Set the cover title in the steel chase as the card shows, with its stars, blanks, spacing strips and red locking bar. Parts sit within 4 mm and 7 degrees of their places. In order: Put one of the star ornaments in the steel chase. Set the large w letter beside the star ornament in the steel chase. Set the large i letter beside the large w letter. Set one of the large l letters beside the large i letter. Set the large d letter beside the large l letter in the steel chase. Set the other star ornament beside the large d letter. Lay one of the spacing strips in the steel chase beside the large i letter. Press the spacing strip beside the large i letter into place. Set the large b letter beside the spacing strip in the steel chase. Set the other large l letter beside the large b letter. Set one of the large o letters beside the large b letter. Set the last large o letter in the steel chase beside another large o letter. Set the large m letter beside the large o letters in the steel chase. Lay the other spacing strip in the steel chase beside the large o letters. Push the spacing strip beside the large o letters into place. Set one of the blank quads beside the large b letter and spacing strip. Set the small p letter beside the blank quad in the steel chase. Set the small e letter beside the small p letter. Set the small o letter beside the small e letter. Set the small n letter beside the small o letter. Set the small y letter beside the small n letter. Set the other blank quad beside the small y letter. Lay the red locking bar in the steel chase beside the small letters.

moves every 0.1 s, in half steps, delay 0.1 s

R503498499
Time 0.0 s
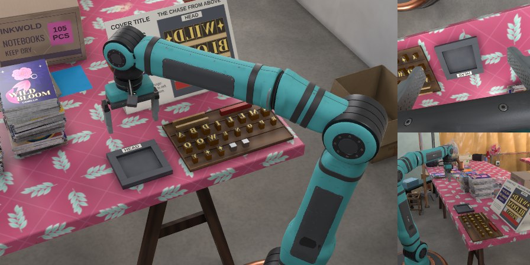C543 R456782563500600500408500460110

E490491
E464469
E430439
E401414
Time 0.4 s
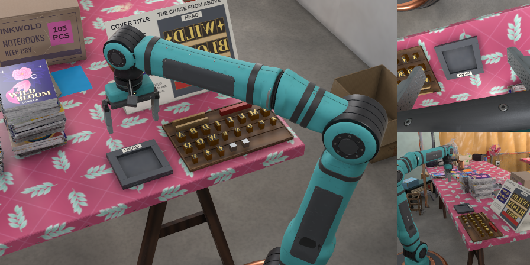C543 R456782563500600500408500460110

E390404
E401414
E432441
hold
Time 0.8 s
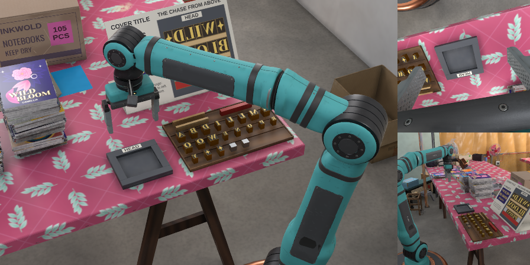C543 R456782563500600500408500460110

hold
hold
hold
hold
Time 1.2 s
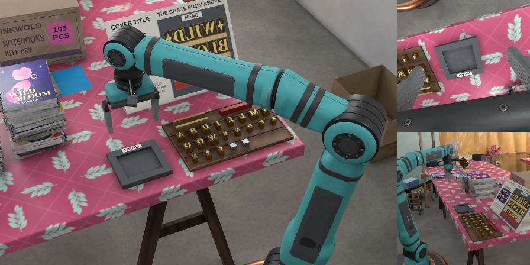C543 R456782563500600500408500460110

hold
E501501
E514514
E540541
E574576
E607610
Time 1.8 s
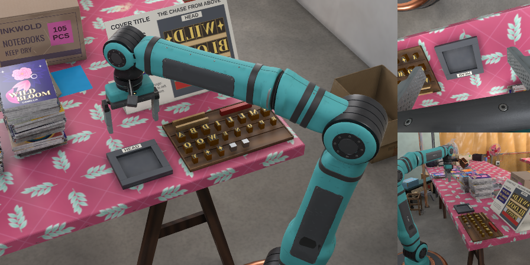C543 R456782563500600500408500460110

E631635
E642647
E638643
E620625
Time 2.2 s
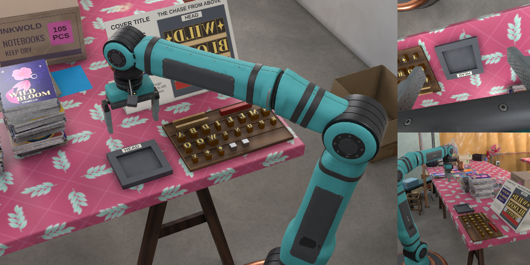C543 R456782563500600500408500460110

E590593
E554556
hold
hold
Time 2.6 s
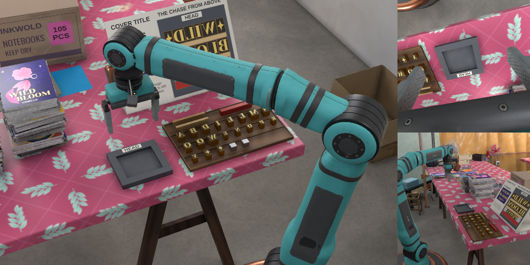C543 R456782563500600500408500460110

hold
hold
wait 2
R509504504500512500460
R517510512500522500460
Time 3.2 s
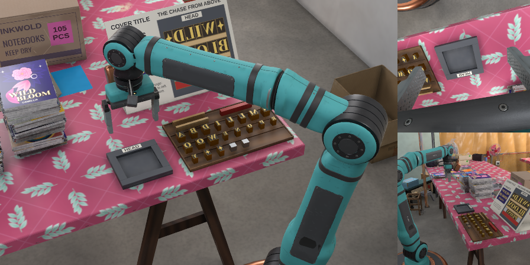C543 R456782563500600500408500460110

R532522522500536500460
R543530532500544500460
R554540539500550500471
R558544545502554501500
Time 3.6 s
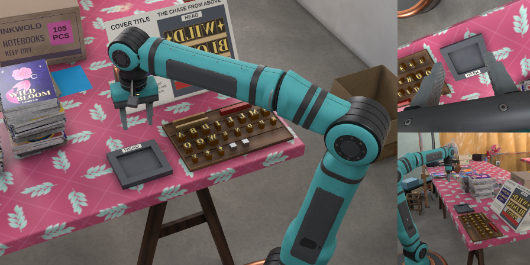C543 R459785566500600500403500474043

R562546547502554500500
R565548548502554500500
R564548547500554500500
R565548549500552500500
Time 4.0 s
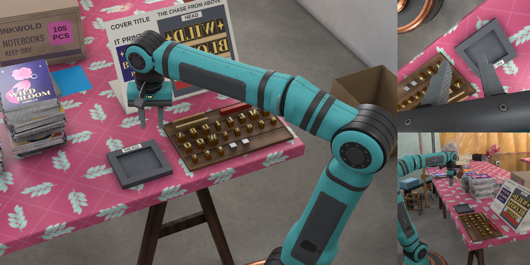C543 R468792573500600500400500502035

R565548548500552500500
R565548548502552500500
R565548548502554500500
R564548549502554499500
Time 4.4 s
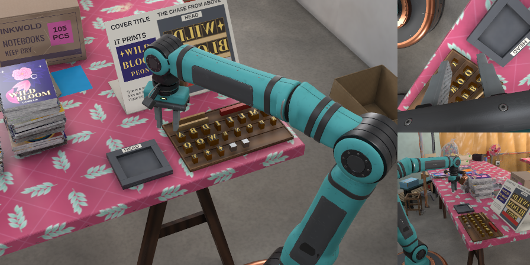C543 R478800581500600499405500530035

R564548548502554499500
R564548549502552499500
R565548548502552499500
R564548548502552499500
